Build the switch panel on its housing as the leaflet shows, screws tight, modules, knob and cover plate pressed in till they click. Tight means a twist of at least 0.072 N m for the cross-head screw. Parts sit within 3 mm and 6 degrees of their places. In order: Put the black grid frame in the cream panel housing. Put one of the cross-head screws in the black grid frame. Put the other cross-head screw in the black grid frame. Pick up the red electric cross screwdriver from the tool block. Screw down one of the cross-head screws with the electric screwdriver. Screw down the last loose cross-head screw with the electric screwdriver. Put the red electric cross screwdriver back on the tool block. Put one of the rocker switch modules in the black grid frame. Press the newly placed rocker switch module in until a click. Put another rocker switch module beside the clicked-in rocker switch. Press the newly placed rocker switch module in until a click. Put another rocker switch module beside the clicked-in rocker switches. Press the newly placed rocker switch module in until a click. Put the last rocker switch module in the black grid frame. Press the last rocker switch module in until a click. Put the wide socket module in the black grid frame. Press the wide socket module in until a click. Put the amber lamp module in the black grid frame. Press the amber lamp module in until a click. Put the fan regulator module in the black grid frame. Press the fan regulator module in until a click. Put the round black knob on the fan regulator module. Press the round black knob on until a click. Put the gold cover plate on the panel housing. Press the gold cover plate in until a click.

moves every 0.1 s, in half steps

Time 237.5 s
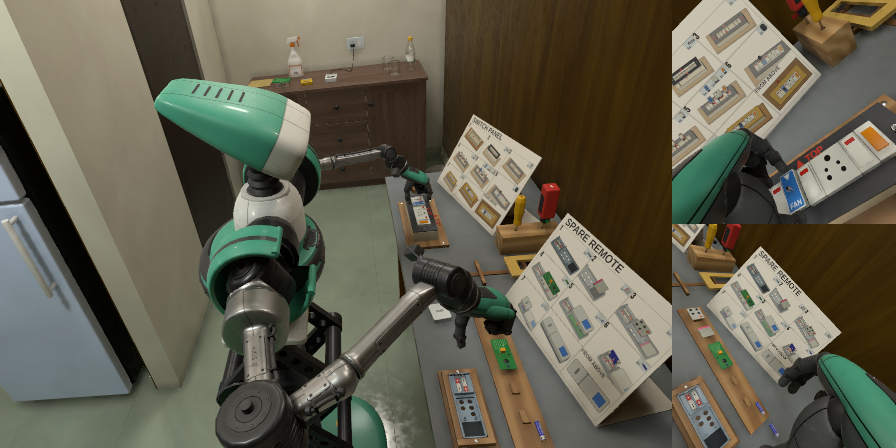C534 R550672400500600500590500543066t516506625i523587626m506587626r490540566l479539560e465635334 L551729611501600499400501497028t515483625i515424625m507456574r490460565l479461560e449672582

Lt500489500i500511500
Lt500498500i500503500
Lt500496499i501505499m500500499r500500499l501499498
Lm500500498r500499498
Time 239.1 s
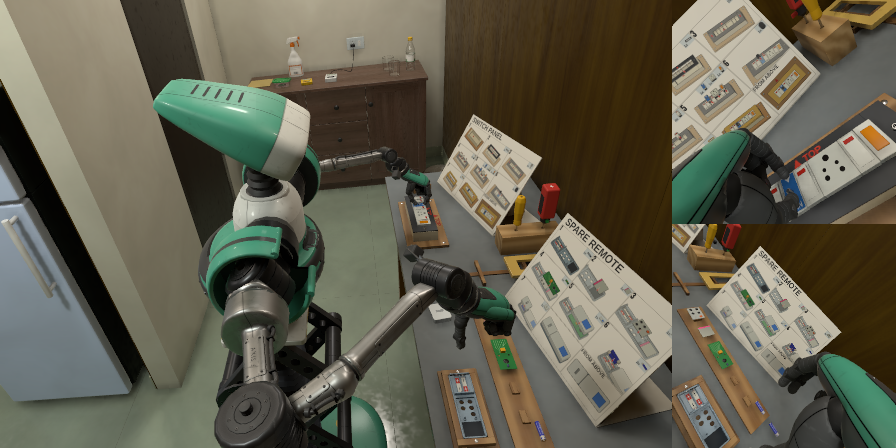C534 R550672399500600500590500543066t516506625i523587626m506587626r490540566l479539560e465635334 L552731611502600499400502497006t516466621i515433625m507456567r490458559l479460554e450673581

L493518500t501493498
L493508500t500498500i502511497m499500501r500500501l500500501
L493496500t500506502i501503500m499499504r500501504l501501504
L493482500t499512503i500497501m500500504r500500504l500500503
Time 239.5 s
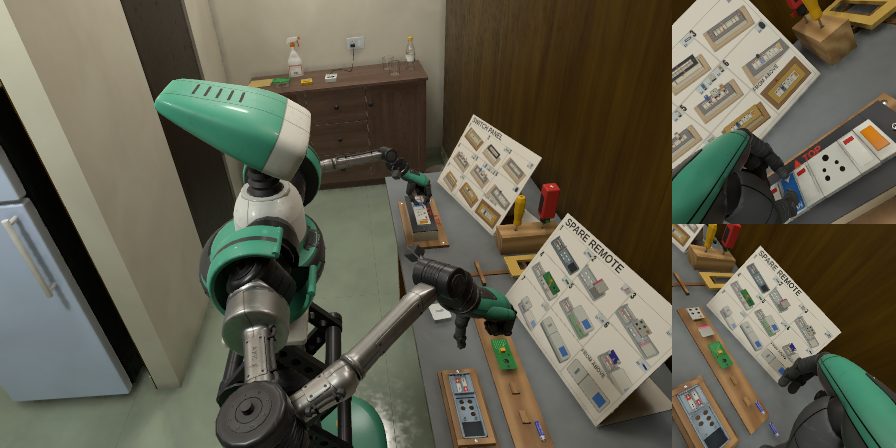C534 R550672400500600500590500543066t516506625i523587626m506587626r490540566l479539560e465635334 L551731611501600499400501497006t516465622i515432625m506456568r490459561l479460555e450673581

L496468500t499512503r500499503l500500502
L498456499t499507501i499497500m500500502r500500502l500500502
L501452498i500499500m500500502
L502446501m500500502r500501501
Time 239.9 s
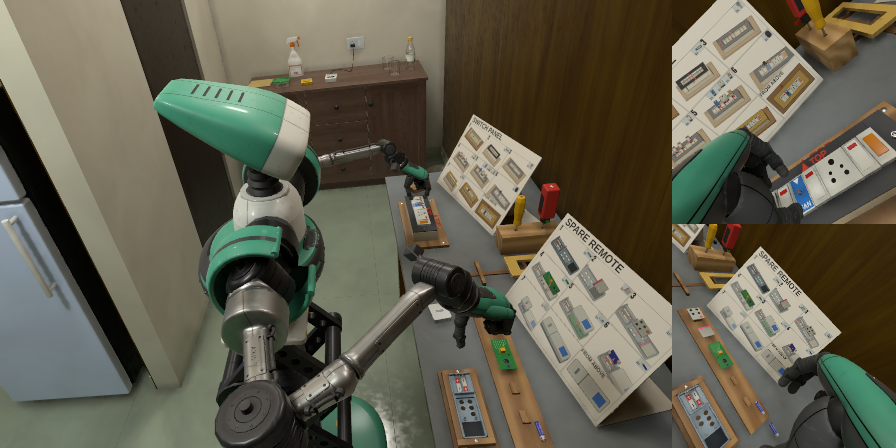C534 R550672400500600500590500543066t516506625i523587626m506587626r490540566l479539560e465635334 L550723611501600499400501497019t515477624i515429625m506456571r490459564l478460558e449670583

L501440510501500503500m500500502r500501501l500501501
L498434529503500507500m500500502r500501501
L497432550505498510500r500501501
L498442560506498513500m500500501r500500501
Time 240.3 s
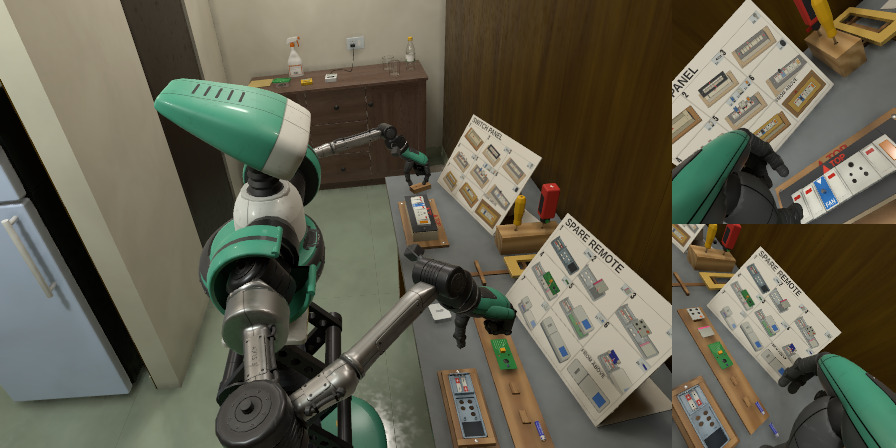C534 R550672400500600500590500543066t516506625i523587626m506587626r490540566l479539560e465635334 L550711617497600501400497497019t515477624i515430625m507456573r490460565l478461559e451664585

L497454562508498514500l501500500
L498464553507498511500e527444514
L496474540505498508500
L498486522
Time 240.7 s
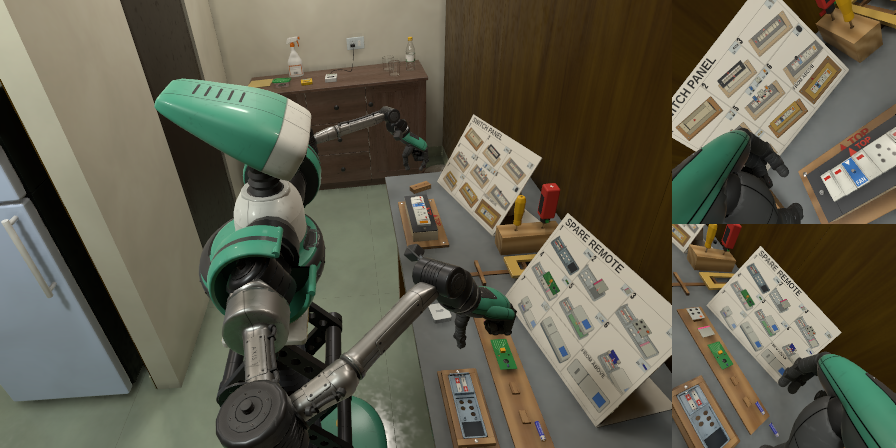C534 R550672400500600500590500543066t516506625i523587626m506587626r490540566l479539560e465635334 L550703627489599504401489496019t515477624i515430625m507456574r490460566l479461559e456653588

hold
L500498500
hold
hold
hold
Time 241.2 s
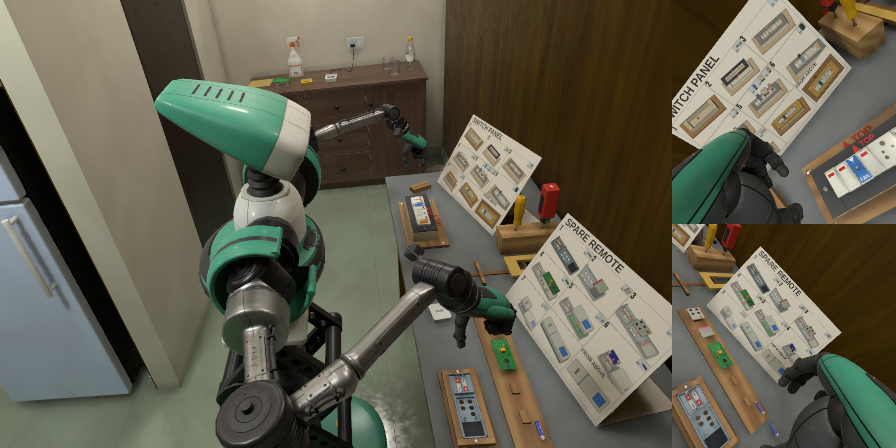C534 R550672400500600500590500543066t516506625i523587626m506587626r490540566l479539560e465635334 L549702628489599505401489495019t515477624i515430625m507456574r490460566l479461559e457652588

L500500500503500499500
L504500500506500499500
L510500504508502498500
L516500505513504498500e505482503
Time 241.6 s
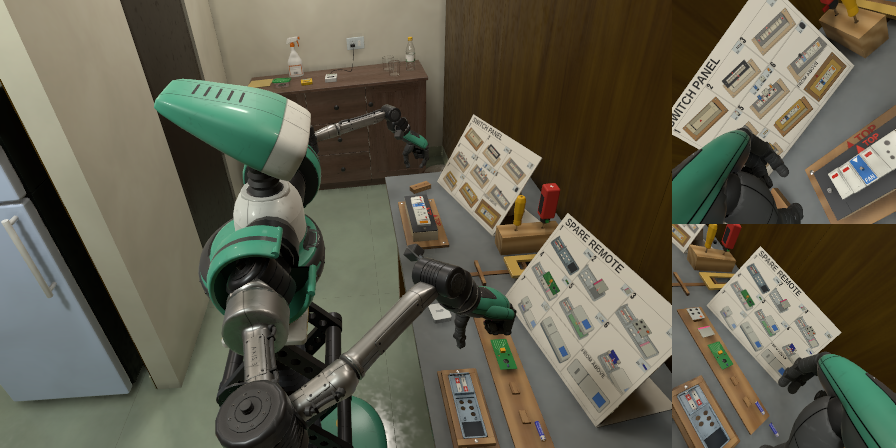C534 R550672400500600500590500543066t516506625i523587626m506587626r490540566l479539560e465635334 L551702629490599509401490496019t515477624i515430625m507456574r490460566l479461559e457652588

L519500507518506497500e504474505
L523500509524510496500e502472504
L524502510526512495500e505472503
L526502511529514495500e503466502
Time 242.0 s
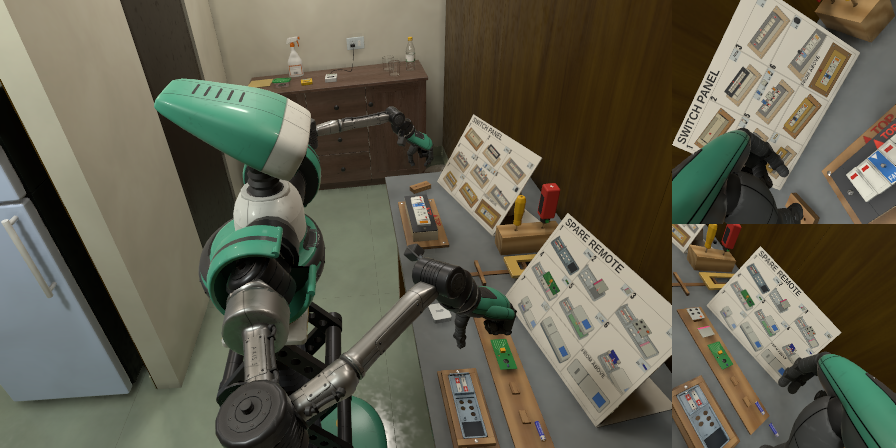C534 R550672400500600500590500543066t516506625i523587626m506587626r490540566l479539560e465635334 L556703631493596526400493501019t515477624i515430625m507456574r490460566l479461559e458647589

L523502512532516494500e505462503
L519504514535518493500e503456502
L514504516535520493500e503452502
Re500498500 L504506517535524493500e500448500
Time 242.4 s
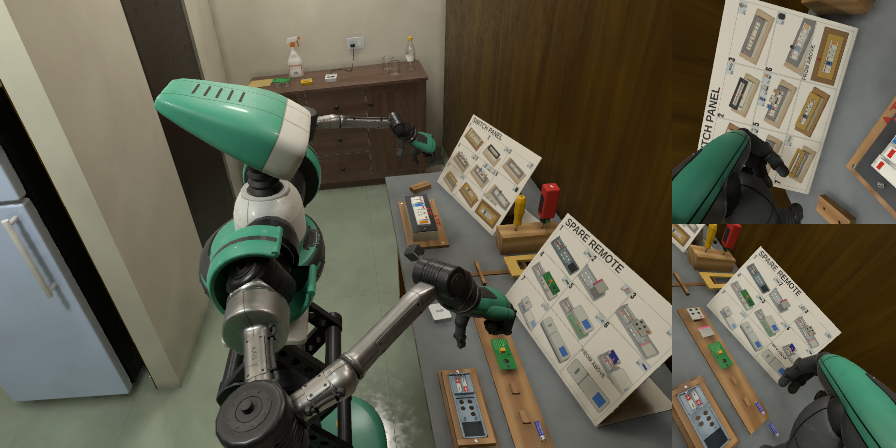C534 R550672400500600500590500543066t516506625i523587626m506587626r490540566l479539560e465635334 L560703635502587549401495513019t515477624i515430625m507456574r490460566l479461559e458638590

L492506521535526493500e495444497
L476506527532526494500e492442495
L460508534529524495500
L444504545528522494500
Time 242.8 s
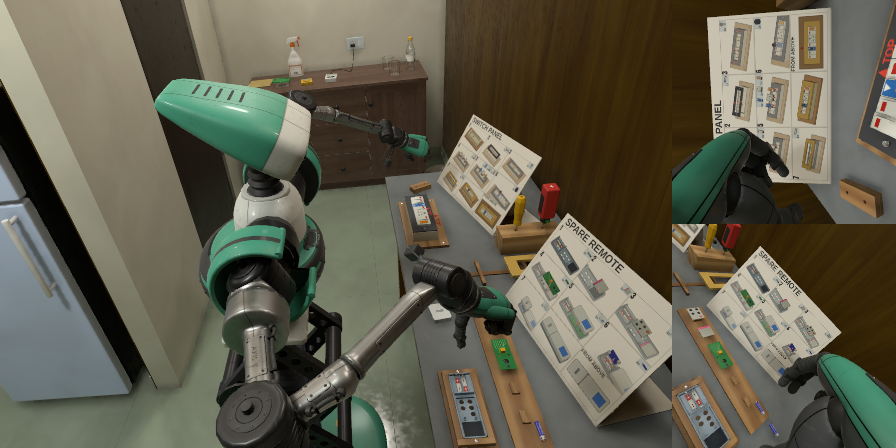C534 R550672400500600500590500543066t516506625i523587626m506587626r490540566l479539560e465635334 L555704641516573566405494529019t515477624i515430625m507456574r490460566l479461559e457626589

L425502552522520495500
L407496555519518495500
L392488553518518497500e480452487
L379480547513520498500e473454486
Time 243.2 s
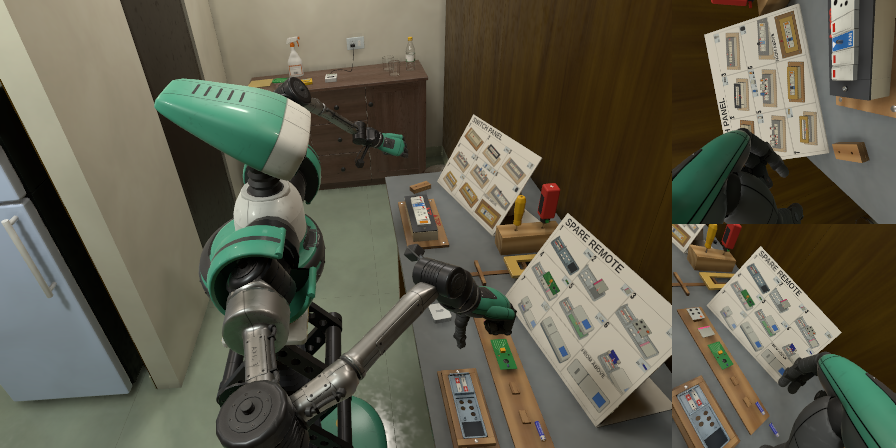C534 R550672400500600500590500543066t516506625i523587626m506587626r490540566l479539560e465635334 L536703653528563573409493541019t515477624i515430625m507456574r490460566l479461559e454615586

L365472543509518501500
L356466535504516500500
L350462525500514500500
L346456513496514502500
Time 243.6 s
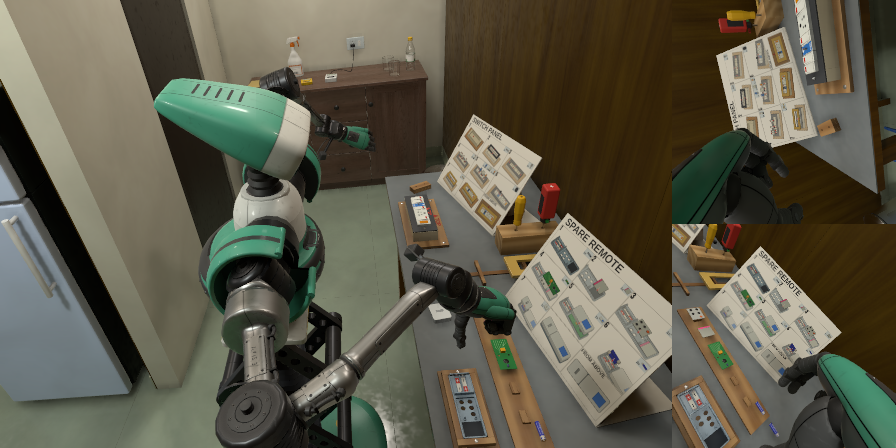C534 R550672400500600500590500543066t516506625i523587626m506587626r490540566l479539560e465635334 L506695659537561570415492552019t515477624i515430625m507456574r490460566l479461559e448606582

L346452501493512503500
L348450491490510501500
L352448481488508500500
L358446471486506500500e476474478
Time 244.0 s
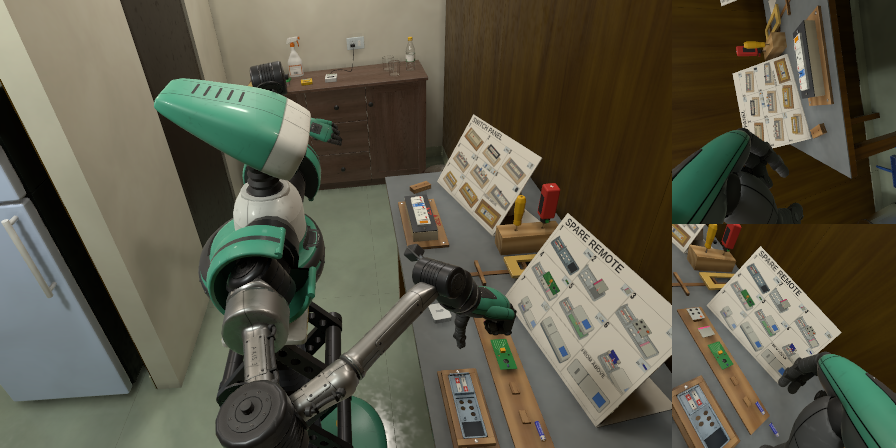C534 R550672400500600500590500543066t516506625i523587626m506587626r490540566l479539560e465635334 L475685656542565564419495558019t515477624i515430625m507456574r490460566l479461559e442599578

L368444463486504500500e480476478
L379446456486504500500e482478479
L392450454486502500500e481480481
L406454454485500498500e482484484
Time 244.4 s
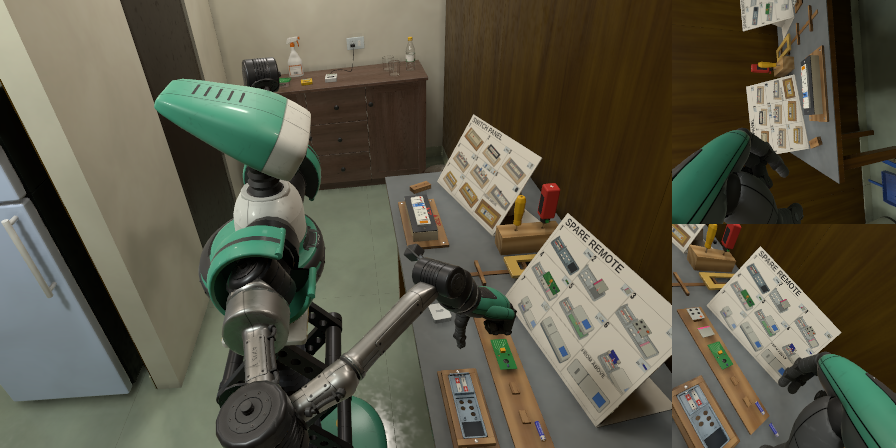C534 R550672400500600500590500543066t516506625i523587626m506587626r490540566l479539560e465635334 L451674647543571556420502560019t515477624i515430625m507456574r490460566l479461559e438593573

L420460458487500499500e485488486
L434466462488500500500e487490487
L449472468489500498500e489492491
L464478475491500499500e493494493
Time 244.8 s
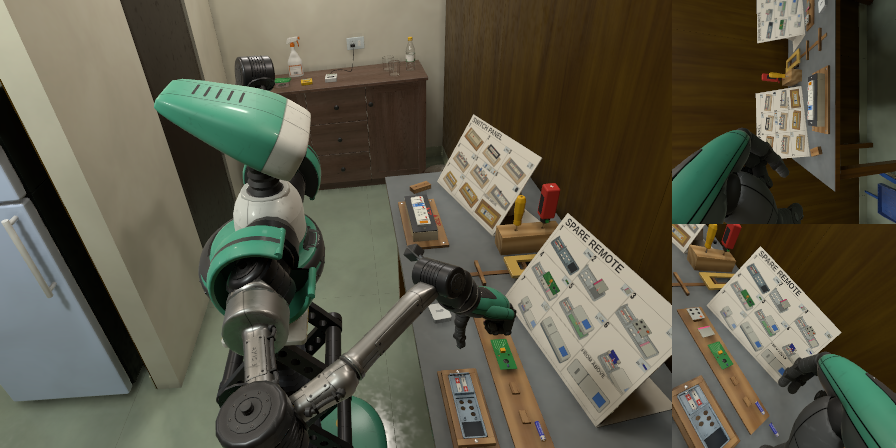C534 R550672400500600500590500543066t516506625i523587626m506587626r490540566l479539560e465635334 L438667639544574551420508559019t515477624i515430625m507456574r490460566l479461559e435591570

L476486485e496496495
L490494494e498500499
hold
hold
hold
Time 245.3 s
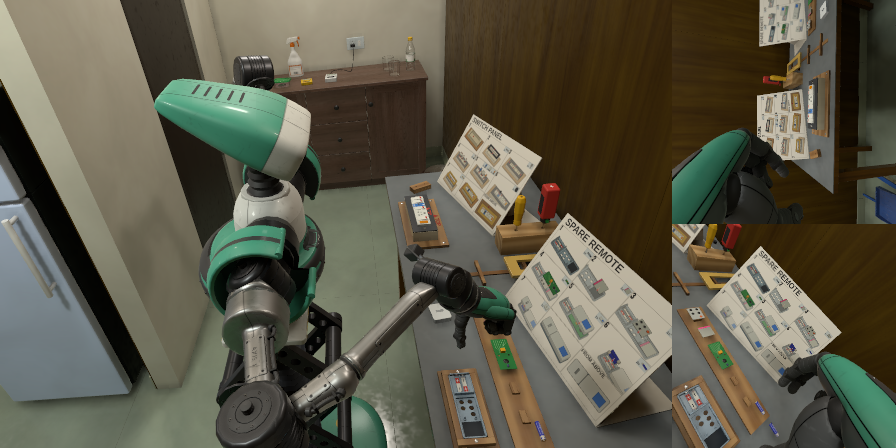C534 R550672400500600500590500543066t516506625i523587626m506587626r490540566l479539560e465635334 L436666637544575550420508559019t515477624i515430625m507456574r490460566l479461559e434590569

hold
B500500499
B499502496
B497505492
B495509487
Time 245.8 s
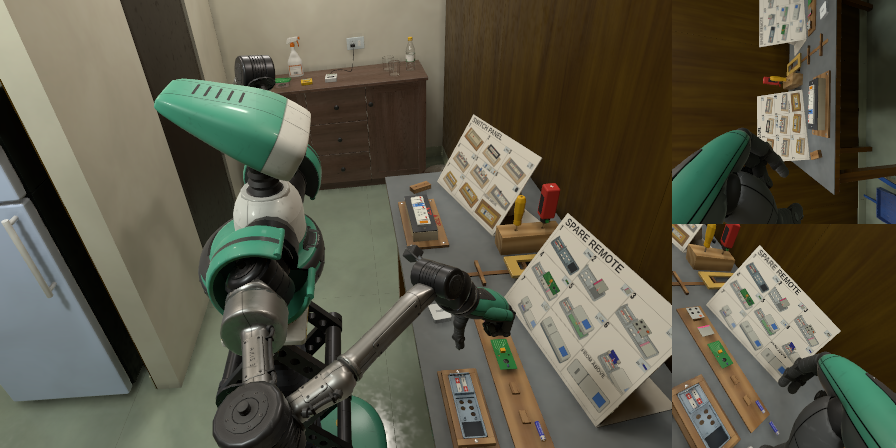C534 R549672399500600500591500542066t516506625i523587626m506587626r490540566l479539560e463635334 L438666638545575549420508560019t515477624i515430625m507456574r490460566l479461559e435590570

B493511483
B492514479
B490517475
B489520470
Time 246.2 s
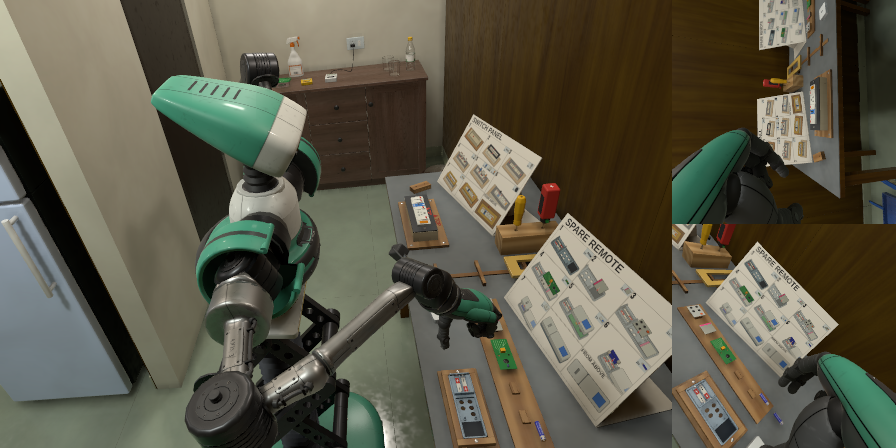C534 R542672399500600500593500537066t516506625i523587626m506587626r490540566l479539560e452635339 L444666644547575547424508565019t515477624i515430625m507456574r490460566l479461559e438590576

B488523466
B487525462
B485528458
B483530454
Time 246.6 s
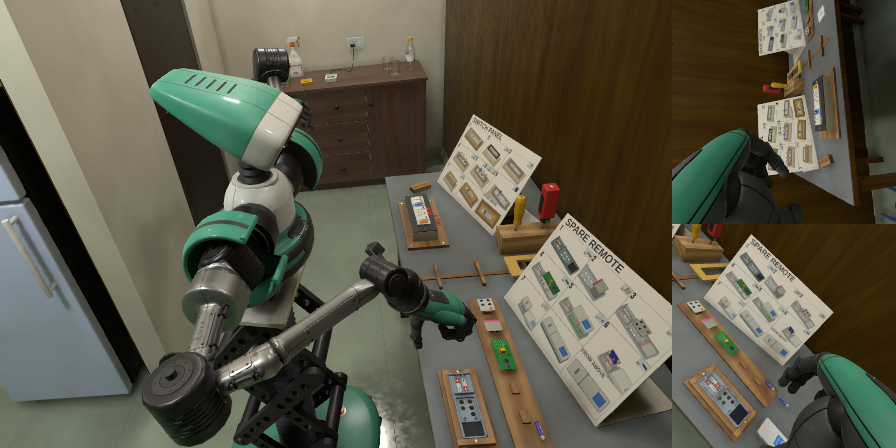C534 R529672399500600500596500527066t516506625i523587626m506587626r490540566l479539560e434635349 L459666653552575541431508572019t515477624i515430625m507456574r490460566l479461559e445590587

B482533451
B481534449
B481537446
B480539443
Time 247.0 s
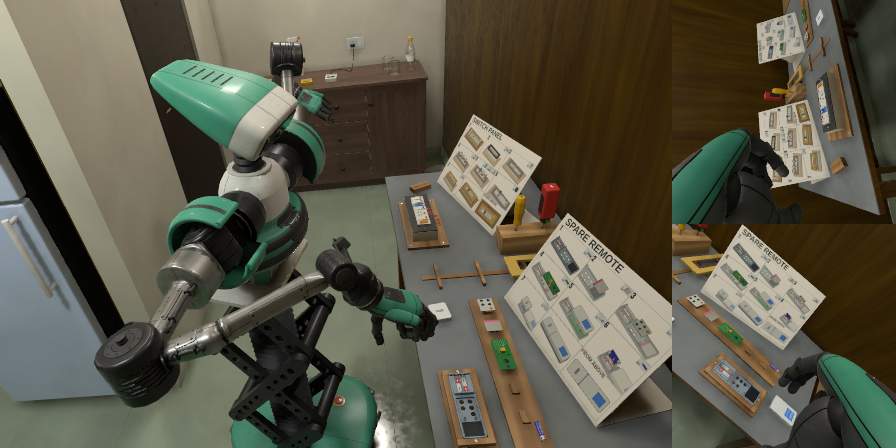C534 R512672402500600500599500512066t516506625i523587626m506587626r490540566l479539560e410635366 L479666664558575533442508581019t515477624i515430625m507456574r490460566l479461559e456590600

B479540440
B478541438
B478543436
B477544435
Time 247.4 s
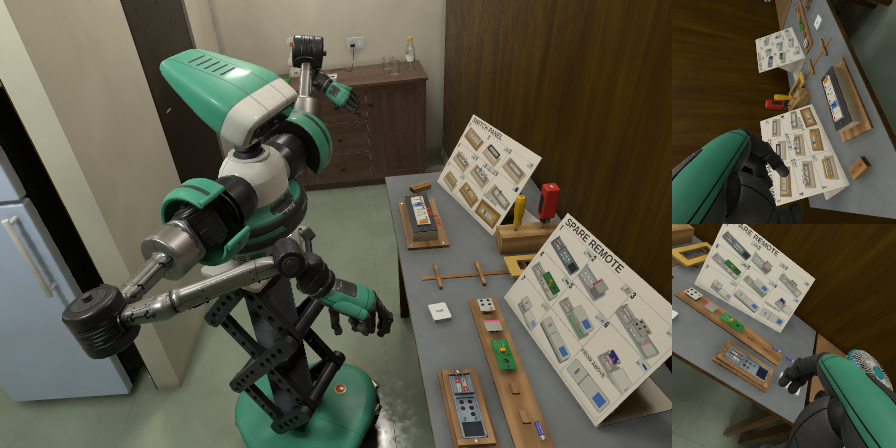C534 R492672409500600500600500495066t516506625i523587626m506587626r490540566l479539560e386635391 L505666672562575523458508590019t515477624i515430625m507456574r490460566l479461559e471590613

B477545433
B476546432
B476547431
B476546432
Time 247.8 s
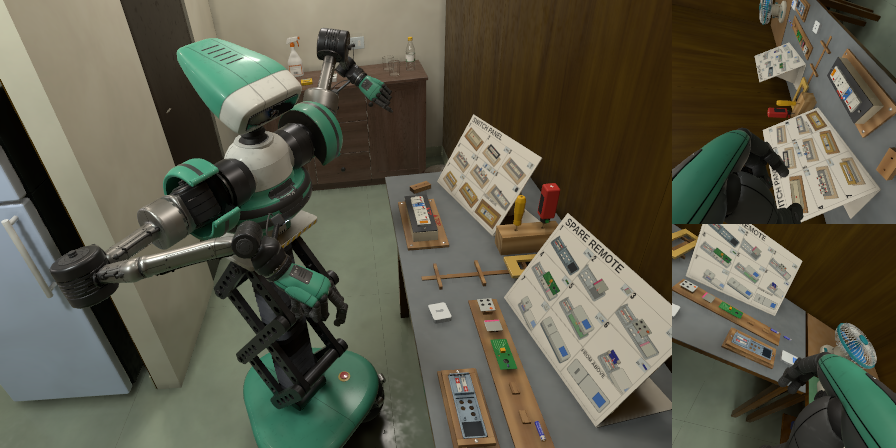C534 R472672420500600500597500476066t516506625i523587626m506587626r490540566l479539560e364635423 L536666676566575510476508597019t515477624i515430625m507456574r490460566l479461559e491590624

B477546431
B476546431
B476547431
B476546433
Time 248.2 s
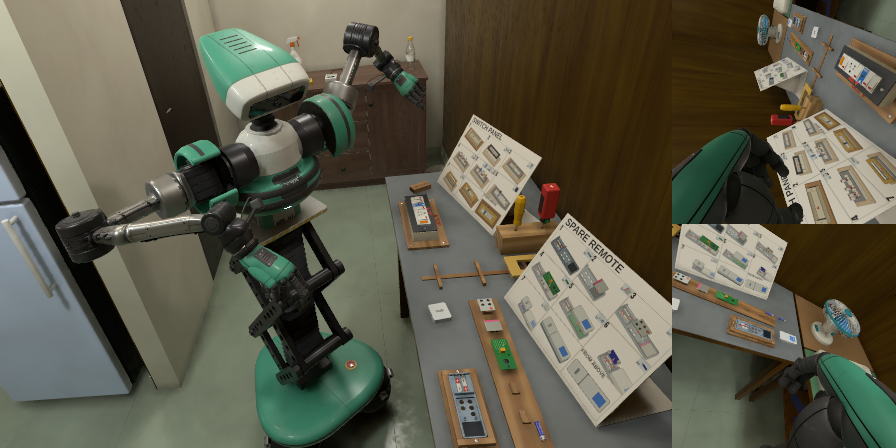C534 R454672435500600500590500457066t516506625i523587626m506587626r490540566l479539560e349635459 L567666673566575497495508600019t515477624i515430625m507456574r490460566l479461559e513590632

B477545434
B477544435
B478543436
B479541438
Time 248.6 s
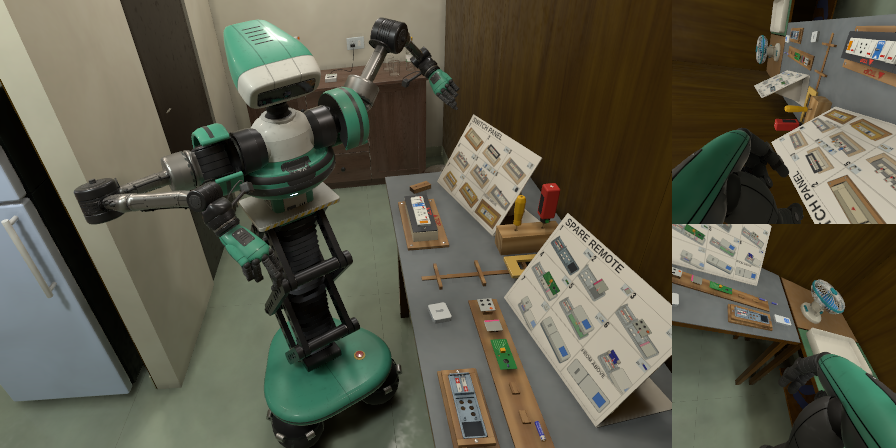C534 R440672453500600500581500441066t516506625i523587626m506587626r490540566l479539560e342635496 L595666666565575485514508599019t515477624i515430625m507456574r490460566l479461559e535590635

B479540441
B480538443
B481536446
B482534449
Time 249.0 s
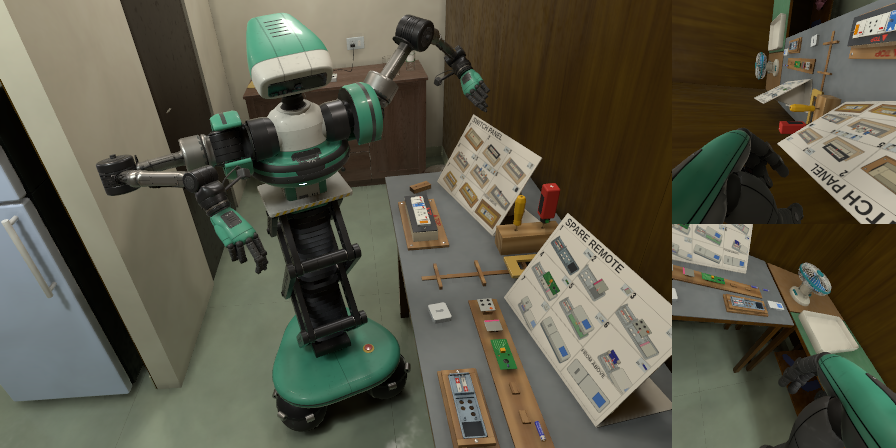C534 R431672470500600500570500428066t516506625i523587626m506587626r490540566l479539560e341635528 L619666655561575474530508595019t515477624i515430625m507456574r490460566l479461559e554590634

B482533452
B484530455
B485527459
B486525463
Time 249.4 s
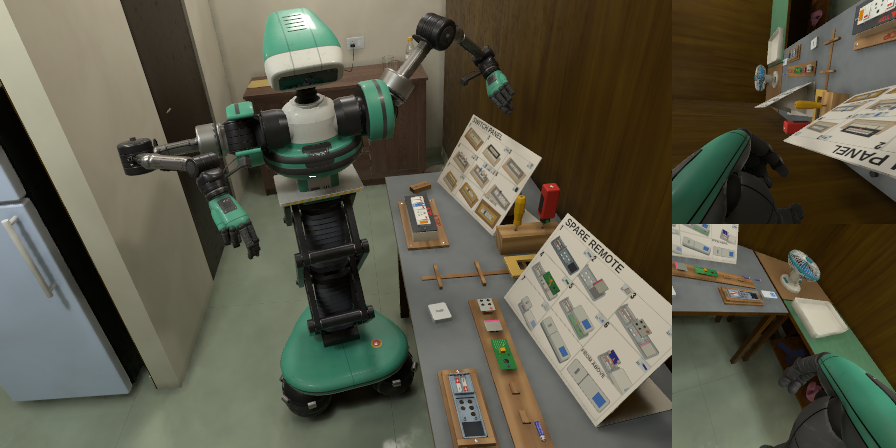C534 R426672484500600500560500420066t516506625i523587626m506587626r490540566l479539560e344635554 L636666643557575467542508590019t515477624i515430625m507456574r490460566l479461559e569590631

B487523466
B489520470
B491516475
B492514479
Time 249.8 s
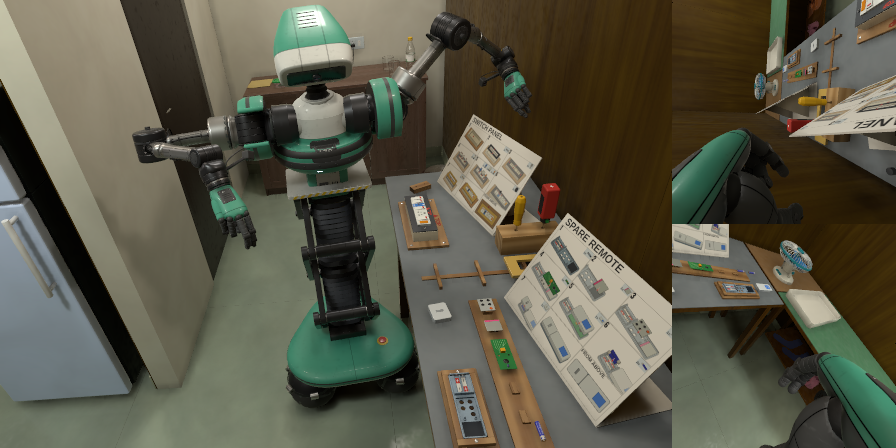C534 R423672495500600500553500415066t516506625i523587626m506587626r490540566l479539560e348635571 L647666634554575462550508586019t515477624i515430625m507456574r490460566l479461559e579590628

B494511483
B495508488
B497505493
hold
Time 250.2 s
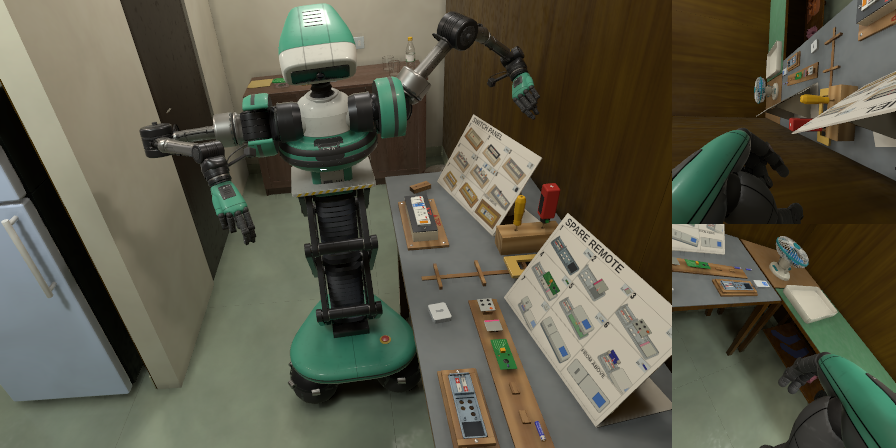C534 R423672499500600500550500413066t516506625i523587626m506587626r490540566l479539560e350635579 L651666630553575460553508584019t515477624i515430625m507456574r490460566l479461559e583590627

hold
hold
hold
hold
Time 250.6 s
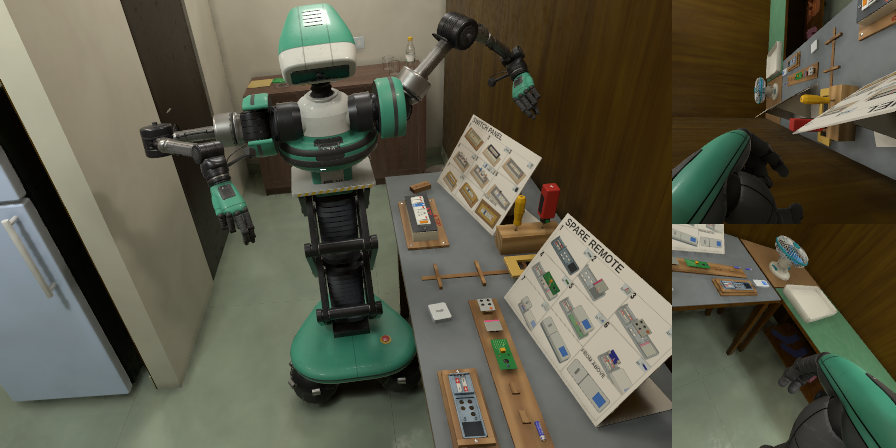C534 R422672499500600500549500413066t516506625i523587626m506587626r490540566l479539560e350635579 L651666630553575460553508584019t515477624i515430625m507456574r490460566l479461559e583590627

hold
L511508502507498504500
L522518499516496508500
L528532496521492511500
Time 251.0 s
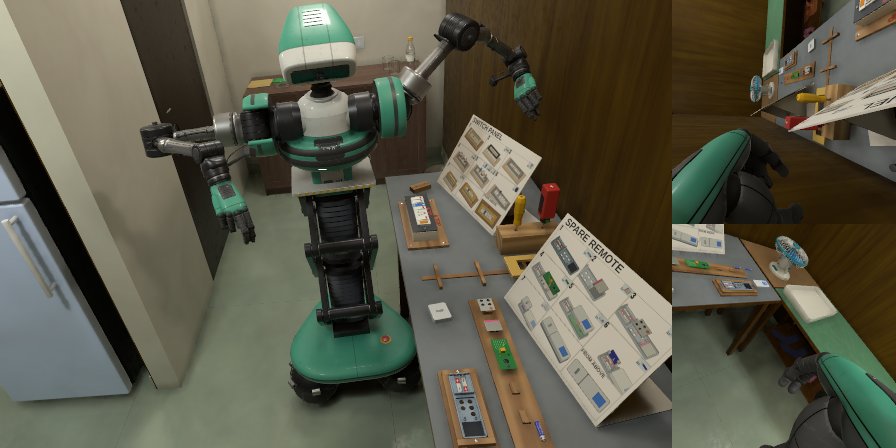C534 R422672499500600500550500413066t516506625i523587626m506587626r490540566l479539560e350635579 L653668630551578464552505585019t515477624i515430625m507456574r490460566l479461559e584591625

L529544495521490511500
L522560488515490509500
L513572482508490505500
L507580481503494502500
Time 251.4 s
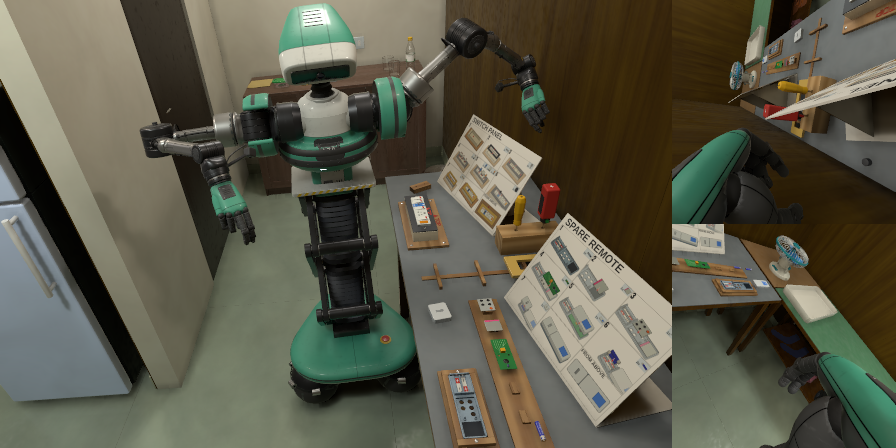C534 R422672499500600500550500413066t516506625i523587626m506587626r490540566l479539560e350635579 L657680628548585476546499589019t515477624i515430625m507456574r490460566l479461559e589596621

L506580483503500499500
L503578483501508494500
L504574486499516490500e524542503
L503572488500518488500
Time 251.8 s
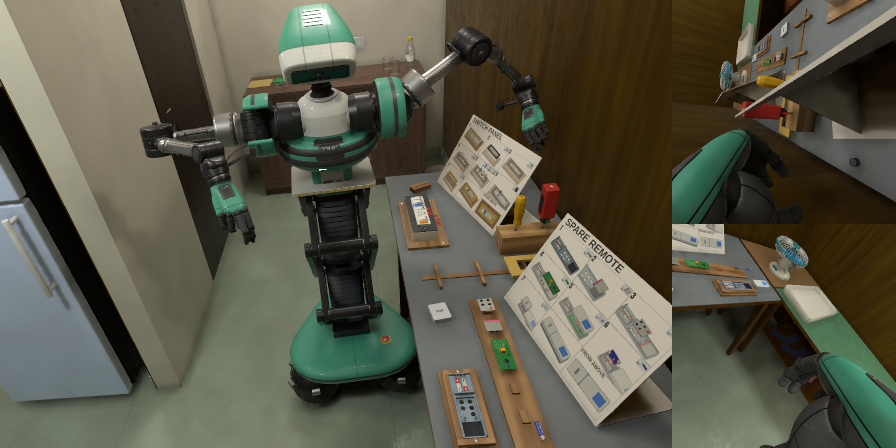C534 R422672499500600500550500413066t516506625i523587626m506587626r490540566l479539560e350635579 L658696625549583475550497587019t515477624i515430625m507456574r490460566l479461559e594603622

L502570485502516489500
L501572479505512492500
L500572477509506496500
L500564477512500500500
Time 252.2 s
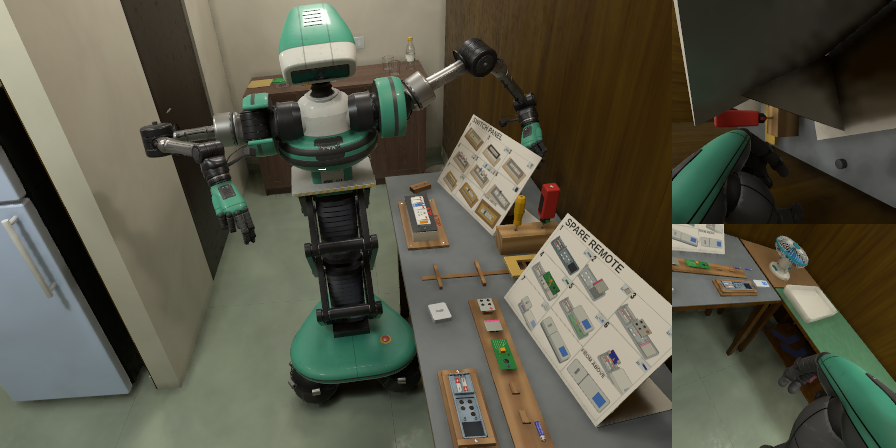C534 R422672499500600500550500413066t516506625i523587626m506587626r490540566l479539560e350635579 L659711621551581473557491582019t515477624i515430625m507456574r490460566l479461559e598612622

L499550478512498503500
L500528486
hold
hold
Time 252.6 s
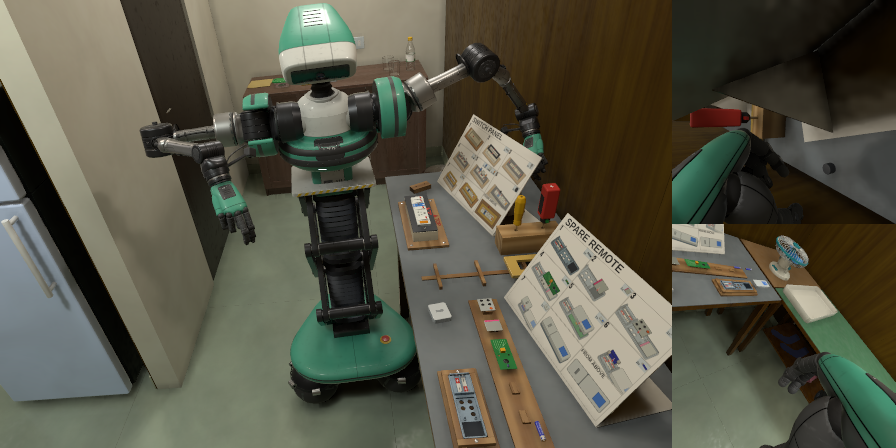C534 R422672499500600500550500413066t516506625i523587626m506587626r490540566l479539560e350635579 L659718618550583478556488582019t515477624i515430625m507456574r490460566l479461559e599614620

hold
L501514494503498502500
L502528485507498504500
L503540480508496505500
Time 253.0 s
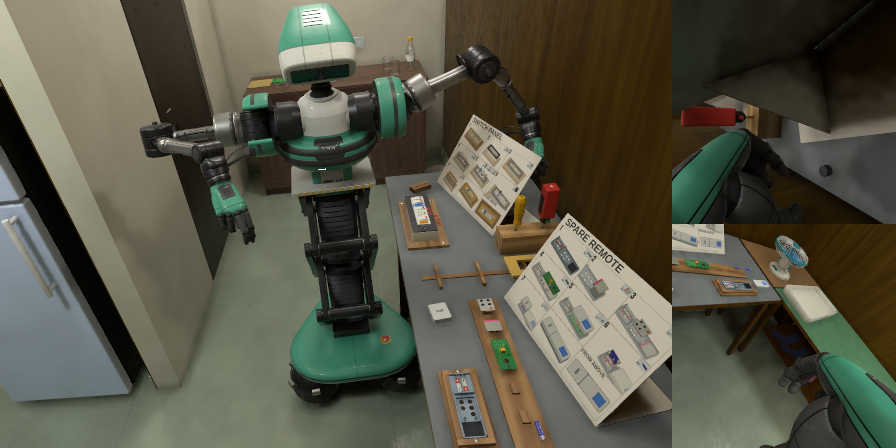C534 R422672499500600500550500413066t516506625i523587626m506587626r490540566l479539560e350635579 L659722616549585481556486582019t515477624i515430625m507456574r490460566l479461559e600615619

L505542480507494504500
L504546482507492504500
L504544482507492504500
L504544482507490504500
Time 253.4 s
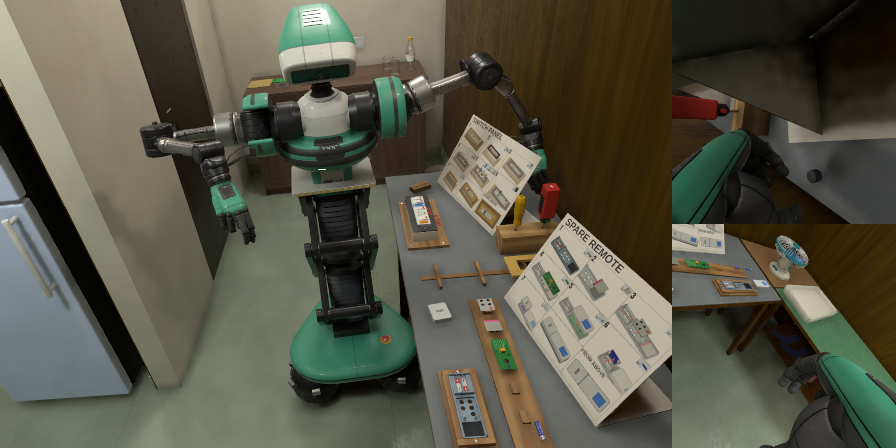C534 R422672499500600500550500413066t516506625i523587626m506587626r490540566l479539560e350635579 L660731613547587488552484584019t515477624i515430625m507456574r490460566l479461559e602620618

L506540483505486503500
L505538484504486505500
L503532488502488504500
L503518492
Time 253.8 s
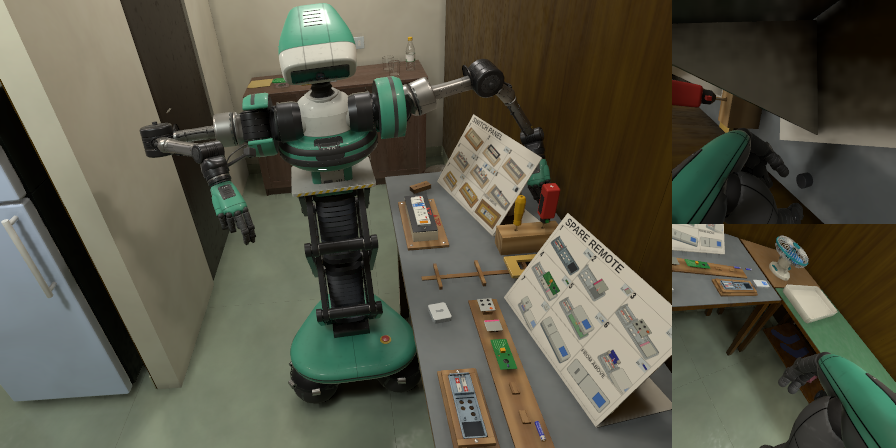C534 R422672499500600500550500413066t516506625i523587626m506587626r490540566l479539560e350635579 L660739610545589494545483588019t515477624i515430625m507456574r490460566l479461559e603625616

hold
hold
hold
L500508496500494504500
L504518490497488508500
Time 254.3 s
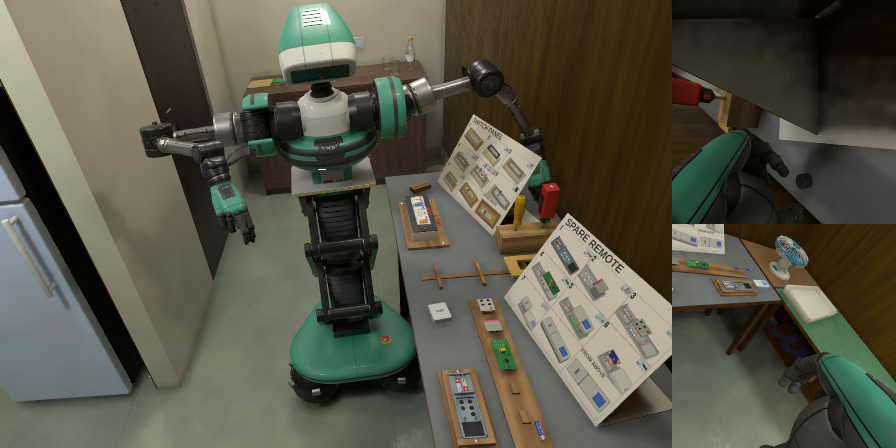C534 R422672499500600500550500413066t516506625i523587626m506587626r490540566l479539560e350635579 L661739609545589494543484589019t515477624i515430625m507456574r490460566l479461559e603626616

L505526489494486510500
L504528490494486510500
L501528494496486510500
L502524497497488508500
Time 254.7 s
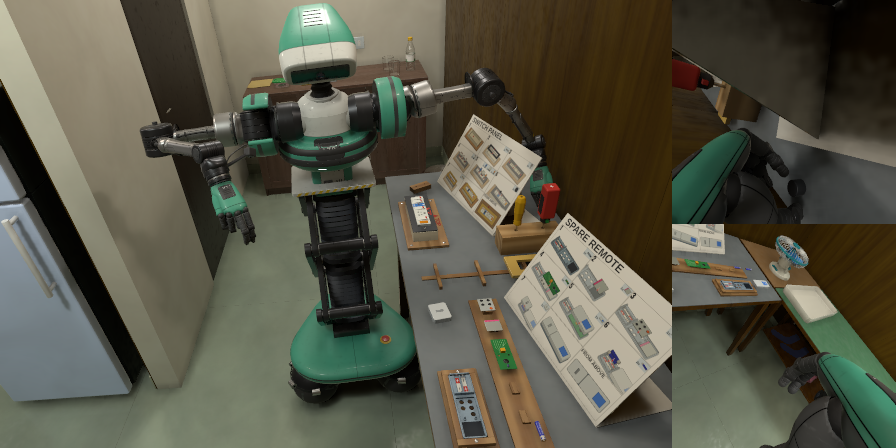C534 R422672499500600500550500413066t516506625i523587626m506587626r490540566l479539560e350635579 L661745608538592496535490593019t515477624i515430625m507456574r490460566l479461559e604633615

L501516498
L501506498499498502500
hold
hold
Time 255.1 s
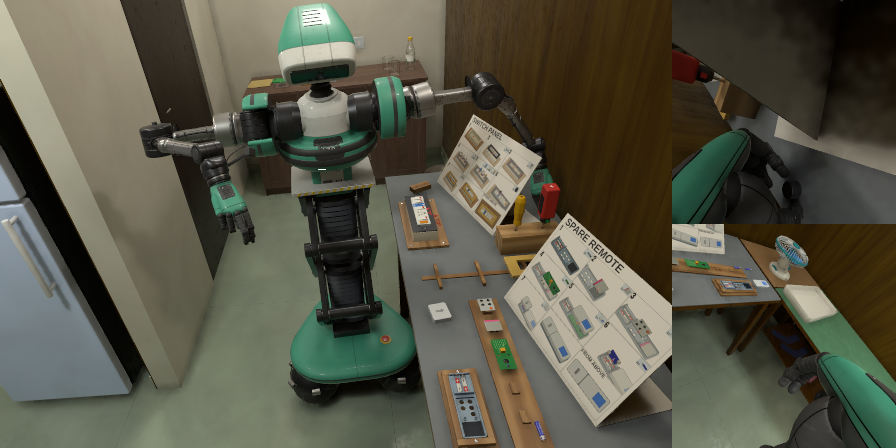C534 R422672499500600500550500413066t516506625i523587626m506587626r490540566l479539560e350635579 L661747607536593496533492594018t515477624i515431625m507456574r490460566l479461559e604635615

hold
L499502502t500498500i499501500
Lt500496500i499504500
Li500504500
L502502501t500496500i500505500
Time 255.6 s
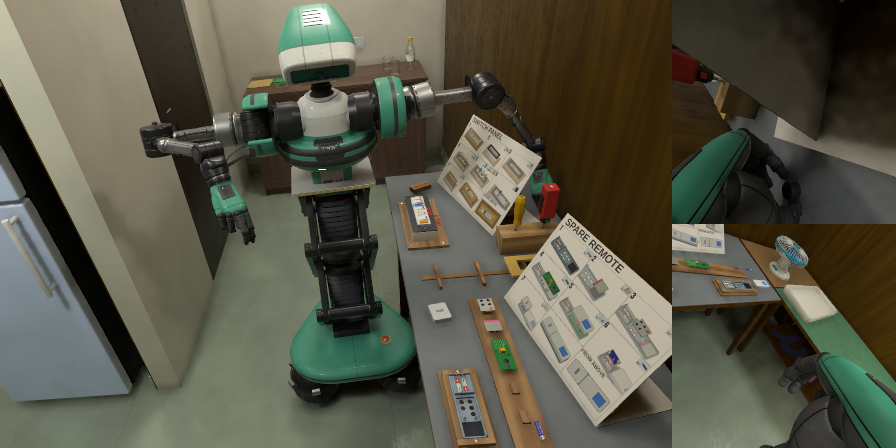C534 R422672499500600500550500413066t516506625i523587626m506587626r490540566l479539560e350635579 L661747607536593496533492594014t515473624i515433625m507456574r490460566l479461559e604635615

Lt500497500i501505500
Lt500497500i501505500
Lt500497500i501506500
Lt500497500i501506500
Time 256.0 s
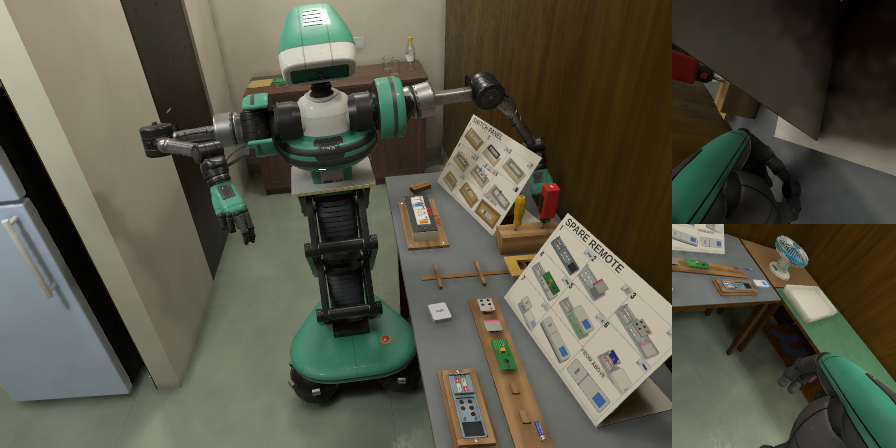C534 R422672499500600500550500413066t516506625i523587626m506587626r490540566l479539560e350635579 L661747607536593495533492594008t515470624i515437626m507456574r490460566l479461559e604635615

Lt500497501i501506500
Lt500497499i501506498
Lt501489496i502513495m500500498r500500498l500500498
Lt502481493i503519492m500500497r500500497
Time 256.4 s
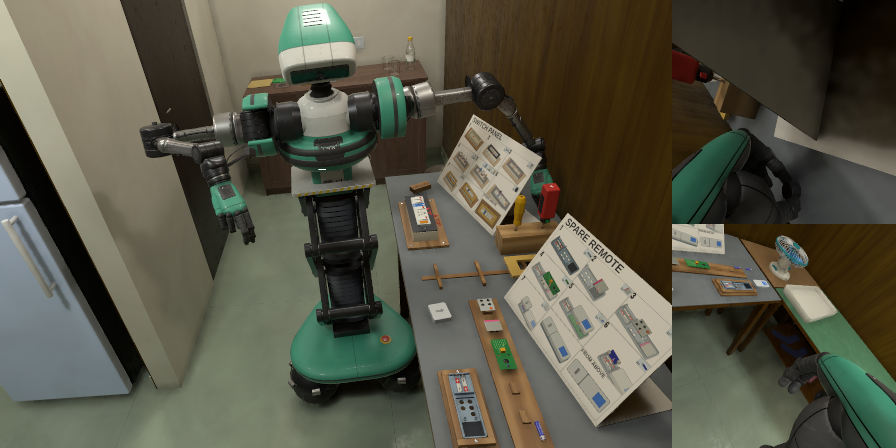C534 R422672499500600500550500413066t516506625i523587626m506587626r490540566l479539560e350635579 L661747607536593496533492594006t515469624i516440625m507456573r490460565l479461558e604635615

Lt502479492i503519492m500500497r500500497l501500497
Li503519493m500500497r500500497
Lt502480493m500500497r500500497l501500498
Lm500500497r500500497l500500498
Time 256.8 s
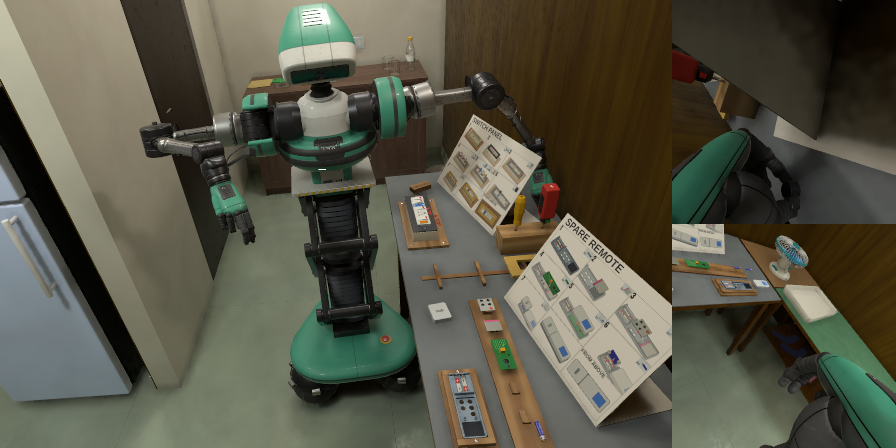C534 R422672499500600500550500413066t516506625i523587626m506587626r490540566l479539560e350635579 L661747607536593496533492594005t515468624i516440625m507456569r490460561l479461555e604635615

Li504520492m500500497r500500497l500500498
L500500500
L499490502502504497500m500500497r500499497l500499498
L497478505503510492500
